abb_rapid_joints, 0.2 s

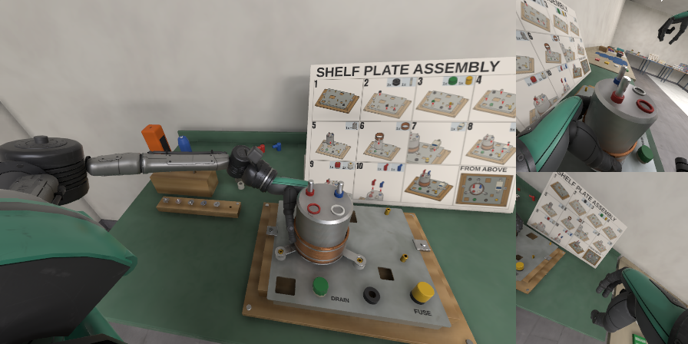R joints 100 88 -59 117 98 -83 12, 430 -333 332, 0 0 -100, 94 34 0, 31, tips 15 24 124, 24 70 126, 6 70 125, -10 40 66, -22 39 59. L joints 73 72 -87 106 147 -43 -24, 420 130 94, -45 -68 -58, -82 58 -4, 96, tips 15 11 123, 21 -108 122, 4 -105 126, -13 -102 121, -28 -99 105. Torso joints 229. Base. Head 34 33. Camera 135 50 490, 61 47 -64, 56 -83 -8
T_ROB_R: MoveAbsJ [99.9,88.4,-59.1,117.2,98.3,-82.5,11.6], vmax, fine, tool0;
T_ROB_R: g_MoveTo 31.1;
T_ROB_R: Set_thumb [15.3,23.7,124.4];
T_ROB_R: Set_index [24.0,69.7,125.8];
T_ROB_R: Set_middle [6.1,69.8,125.0];
T_ROB_R: Set_ring [-10.0,40.1,66.1];
T_ROB_R: Set_little [-21.6,39.4,59.4];
T_ROB_L: MoveAbsJ [73.1,71.6,-87.0,105.7,147.2,-42.9,-23.8], vmax, fine, tool0;
T_ROB_L: g_MoveTo 96.0;
T_ROB_L: Set_thumb [15.1,11.4,122.8];
T_ROB_L: Set_index [21.0,-108.3,122.1];
T_ROB_L: Set_middle [4.3,-105.4,125.5];
T_ROB_L: Set_ring [-12.5,-102.3,121.3];
T_ROB_L: Set_little [-27.6,-99.4,104.9];
Set_torso [229.2];
Set_base [0.0,0.0,0.0];
Set_head [34.4,33.2];

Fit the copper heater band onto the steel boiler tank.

T_ROB_R: MoveAbsJ [99.9,88.4,-59.1,117.1,98.3,-82.6,11.6], vmax, fine, tool0;
T_ROB_R: Set_thumb [15.0,23.4,124.5];
T_ROB_R: Set_index [24.0,70.3,125.8];
T_ROB_R: Set_middle [6.1,69.9,124.9];
T_ROB_R: Set_ring [-10.0,40.1,66.0];
T_ROB_R: Set_little [-21.5,39.1,59.4];
T_ROB_L: MoveAbsJ [73.1,71.5,-87.0,105.6,147.1,-42.9,-23.6], vmax, fine, tool0;
T_ROB_L: Set_thumb [15.2,12.4,122.8];
T_ROB_L: Set_index [21.0,-107.3,122.1];
T_ROB_L: Set_middle [4.3,-104.4,125.5];
T_ROB_L: Set_ring [-12.5,-101.9,121.4];
T_ROB_L: Set_little [-27.6,-100.4,104.9];
Set_base [0.0,-0.2,0.0];
